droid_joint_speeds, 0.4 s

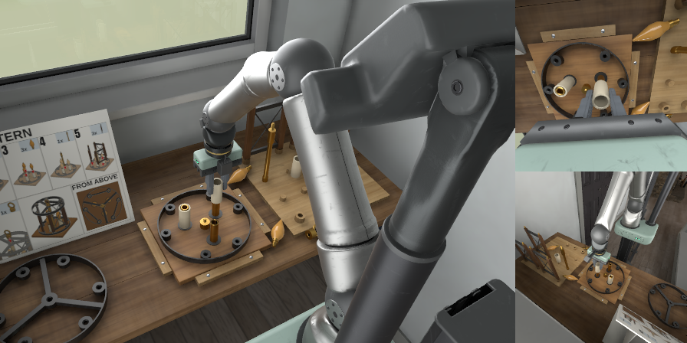R joints 0 36 0 105 0 40 0, 548 -5 880, -1 0 -100, 0 -100 0, 28. Torso joints 520. Camera -203 416 1719, 60 -44 -67, -51 -85 10

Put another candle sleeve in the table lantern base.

[0.00, 0.19, 0.00, 0.01, 0.00, -0.20, 0.00, 0.82, 0.000]
